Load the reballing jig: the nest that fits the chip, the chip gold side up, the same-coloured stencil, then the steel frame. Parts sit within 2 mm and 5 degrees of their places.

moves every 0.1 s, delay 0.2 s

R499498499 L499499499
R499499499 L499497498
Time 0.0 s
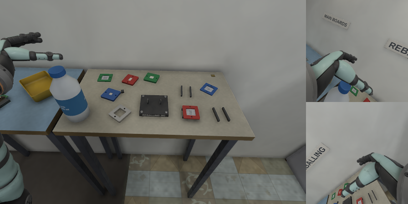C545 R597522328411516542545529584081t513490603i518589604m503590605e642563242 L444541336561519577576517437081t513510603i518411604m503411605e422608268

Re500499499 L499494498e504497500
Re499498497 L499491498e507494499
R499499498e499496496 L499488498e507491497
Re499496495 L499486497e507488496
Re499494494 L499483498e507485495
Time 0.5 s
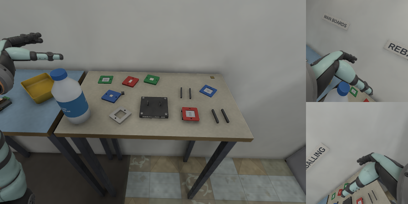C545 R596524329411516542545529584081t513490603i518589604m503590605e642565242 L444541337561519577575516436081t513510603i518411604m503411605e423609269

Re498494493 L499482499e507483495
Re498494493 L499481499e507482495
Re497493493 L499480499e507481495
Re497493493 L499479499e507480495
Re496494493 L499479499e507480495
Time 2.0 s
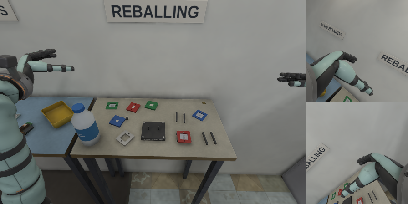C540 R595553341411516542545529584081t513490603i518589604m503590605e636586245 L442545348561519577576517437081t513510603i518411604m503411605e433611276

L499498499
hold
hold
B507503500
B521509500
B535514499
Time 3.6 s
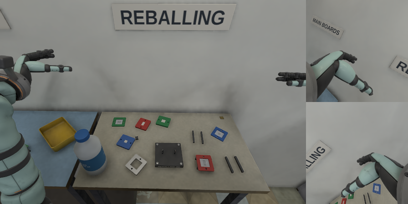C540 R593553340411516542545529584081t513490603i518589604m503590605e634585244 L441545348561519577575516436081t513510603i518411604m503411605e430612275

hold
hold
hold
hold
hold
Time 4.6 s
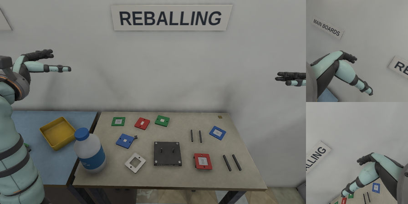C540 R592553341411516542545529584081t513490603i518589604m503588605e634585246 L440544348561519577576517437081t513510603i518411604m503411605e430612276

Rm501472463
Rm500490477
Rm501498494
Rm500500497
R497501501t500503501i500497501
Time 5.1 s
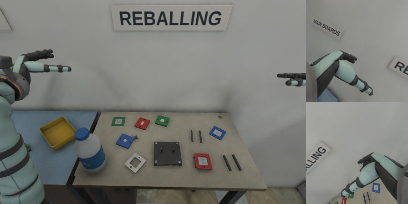C540 R592553341411516542545529584060t513490603i513588604m505537565e633585246 L440544348561519577576517437081t513510603i518411604m503411605e430612276

R492505504500499498500t500508501i500492498m500500498
R486510508500499497500t500511497i500490495
R478517512500498495500i500495497
R472523516500497494500t500505495i500498496
R467527519501497492500t500504500i500497500
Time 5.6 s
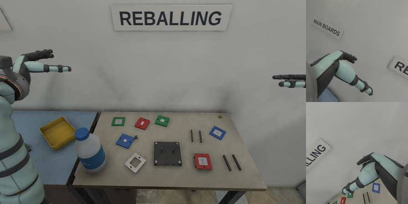C540 R590555342411518542545528585049t513497604i513579604m505537563e633585247 L440544348561519577576517437081t513510603i518411604m503411605e430612276

R464530520501497491500t500509501i500489498m500500498e490515520
R463531520500497491500t500500499i500500499m501500500e488517522
R463531520500497492500m500500501
R463531521501496491500t500496497m500500501
R463531521501496491500
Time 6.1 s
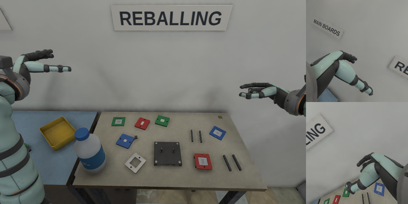C540 R573571351412530537543520588035t513506602i513571600m505537561e629591258 L440544348561519577576517437081t513510603i518411604m503411605e430612276

R463531520500497491500t500499499
R463532520500497491500
R463532521500497491500
R463532520500497491500
R463531520501496491500
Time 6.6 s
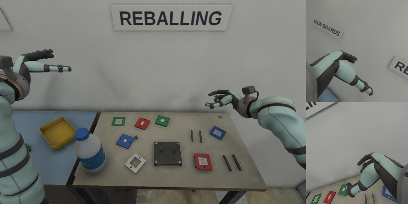C540 R553588361415543531540511591042t513502599i513576600m505537563e618600272 L440544348561519577576517437081t513510603i518411604m503411605e430612276

R463531520501496491500
R464532520500497491500
R465533520500497492500
R468534518501498493500
R472535515500498494500
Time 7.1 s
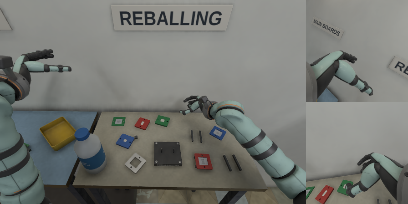C540 R533606372422556526534504594042t513502599i513577600m505537563e602607284 L440544348561519577576517437081t513510603i518411604m503411605e430612276

R477535512500499496500
R483533509500500498500
R490525505
R494516503
R497508501
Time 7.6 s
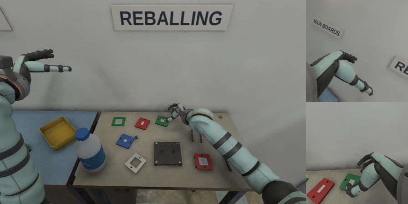C540 R520625379426563524531500595042t513502599i513577600m505537563e588611288 L440544348561519577576517437081t513510603i518411604m503411605e430612276

hold
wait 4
R498499500
hold
R498500500
hold
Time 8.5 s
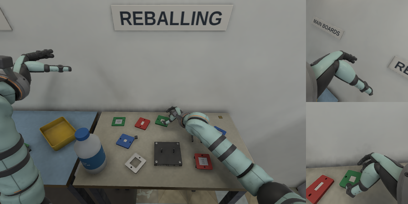C540 R518629380426563524531500595042t513502599i513577600m505537563e586613288 L440544348561519577576517437081t513510603i518411604m503411605e430612276

hold
R498504502
R497508504
R498509503
R499509502
R499508501
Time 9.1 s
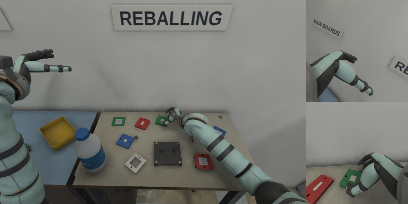C540 R518631381426563524531500595042t513502599i513577600m505537563e585613288 L440544348561519577576517437081t513510603i518411604m503411605e430612276

R498507500t500502498i500497497
R496506501t500505494i500495494
R494505501
R495503501t499504495i500496494
Rt499503497i500496496
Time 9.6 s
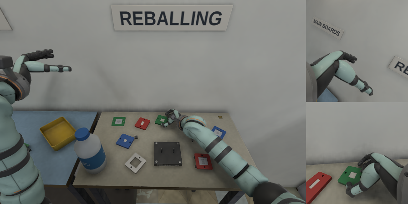C540 R517635382426563524531500595037t514505595i513572596m505537563e583613288 L440544348561519577576517437081t513510603i518411604m503411605e430612276

Rt499498502i500496498
Rt499498503i500498500
Rt499504499i500497500m500500499
Rt499509497i500495499m500500497
R499500500t499512496i501493498
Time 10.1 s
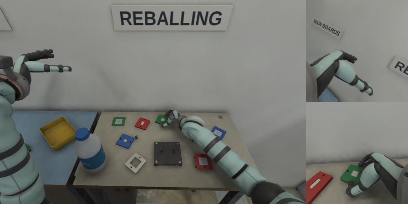C540 R516636382426563524531500595034t514506594i513568592m505536562e582614288 L440544348561519577576517437081t513510603i518411604m503411605e430612276

R499494500t500510498i501492498m500500497
R499486500i501491498m500500497
R499476498
R499469494500499500500i501490498m500500497
R500472478500495500500
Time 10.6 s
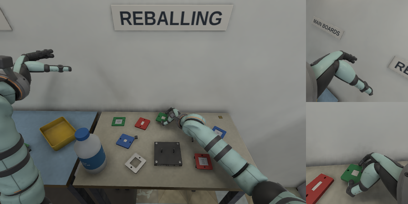C540 R516632381426563524531500595032t514508592i513570592m505537558e583613289 L440544348561519577576517437081t513510603i518411604m503411605e430612276

R501480462500491500500
R502489453500489500500m500500498e537498478
R503496449500488500500
R502499448500488500500
R501499449500488500500m500501498
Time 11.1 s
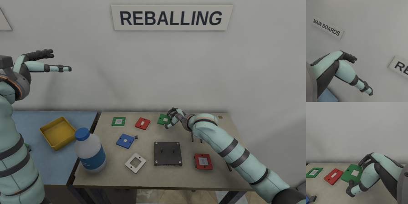C540 R518620364424563515519500598032t514508592i513570592m505537555e593612284 L440544348561519577575517437081t513510603i518411604m503411605e430612276

R501500453499488500500
R501501460499490500500
R500506474500493500500
R499510488
R499508497
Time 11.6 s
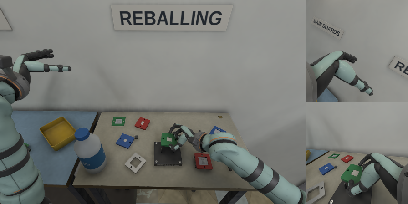C540 R520621340423563501500499600033t514508592i513570592m505538553e607611271 L440544348561519577575517437081t513510603i518411604m503411605e430612276

hold
hold
hold
R498501497500498499500
R498503494500496498500
R498504494500496497500
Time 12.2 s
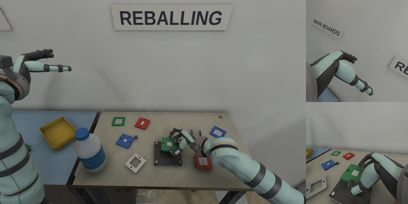C540 R520623338423563499499499600033t514508592i513570592m505538553e609611268 L440544348561519577576517437081t513510603i518411604m503411605e430612276

R498504496500497498500
R498505498500498499500
R499506499
hold
hold
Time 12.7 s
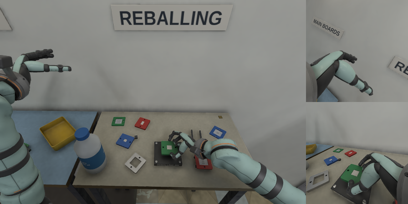C540 R520625335425566495493499600033t514508592i513570592m505538553e610609269 L440544348561519577576517437081t513510603i518411604m503411605e430612276

hold
R499501500501499500500
R499499500502499500500
R499499500502500500500
R499501500
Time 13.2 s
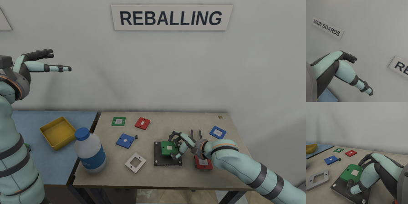C540 R521626335425566495492498600033t515508592i513570592m505538553e611609268 L440544348561519577576517437081t513510603i518411604m503411605e430612276

R498504500501500500500
R498505500
R498505500t497509500
hold
hold
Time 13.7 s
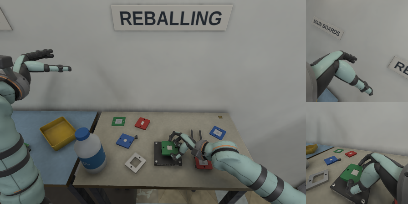C540 R521626335425566497492495600033t516508592i513570592m505538553e611610267 L440544348561519577576517437081t513510603i518411604m503411605e430612277

R498501500
R498499500
hold
R498502501500499501500
R498504500
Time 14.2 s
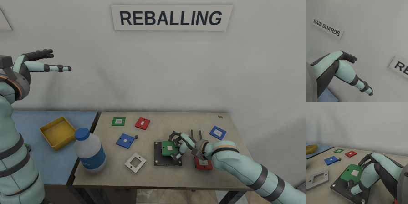C540 R521625335425566497492495600033t514508593i513570592m505538553e611609267 L440544348561519577576517437081t513510603i518411604m503411605e430612276

R498506500
hold
hold
R498502501498500500500
R498500501497500500500
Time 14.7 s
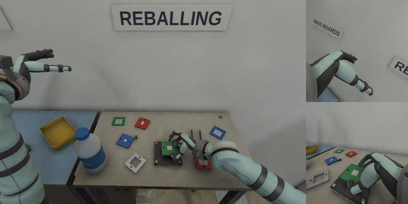C540 R521626335424565496491495599033t515508593i513570591m505538553e611609268 L440544348561519577576517437081t513510603i518411604m503411605e430612277

R498500501
R498501501498500501500
R498504501
R498506501
hold
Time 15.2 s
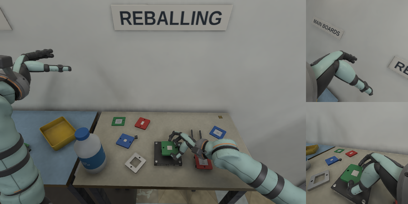C540 R521625335424564494491498600033t513508593i513569591m505538553e611609269 L440544348561519577576517437081t513510603i518411604m503411605e430612277

hold
hold
R498502500
R498499500499501500500
R498500501
R499502501
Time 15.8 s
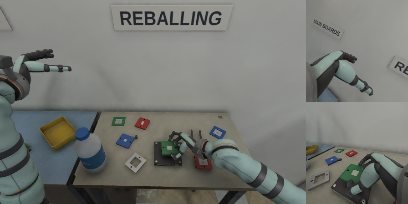C540 R521626335424564494491498600033t514508593i513570591m505538553e611608269 L440544348561519577576517437081t513510603i518411604m503411605e430612277

R499504500
R499506501
hold
hold
R498505500
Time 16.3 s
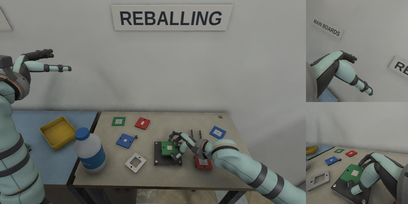C540 R521626336423564494491499600033t514508593i513569591m505538553e611609269 L440544348561519577576517437081t513510603i518411604m503411605e430612277

hold
R498504501
R498501501
R497498500
R495498501
R494501501
R495504500
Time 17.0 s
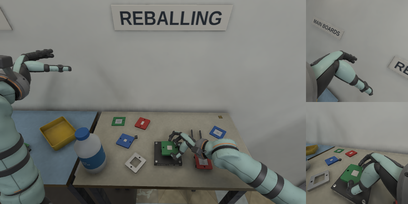C540 R520625335424564494491499600033t513508593i513569591m505538553e611609269 L440544348561519577576517437081t513510603i518411604m503411605e430612277

R497506500
hold
R499501500t501510498i501491497
hold
hold
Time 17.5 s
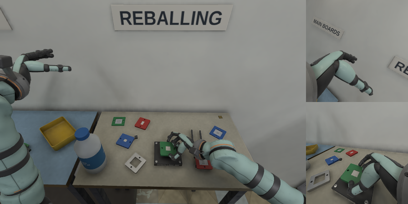C540 R519627335423564494492499600033t512508593i513569591m505538553e610610268 L440544348561519577576517437081t513510603i518411604m503411605e430612276

R499505500
R499511500
R499511500
R499509500
hold
